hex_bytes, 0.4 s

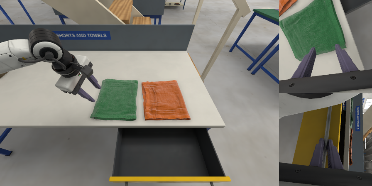R 216 622 -6, -56 29 78, 0 -94 35, 12. L -201 384 331, 10 97 24, -27 26 -93, 55. Base. Head 0 49. Camera 1356, 0 76 65, 100 0 0

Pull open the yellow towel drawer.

8057FE7FC800800800C06800800800800800800916800800800800800
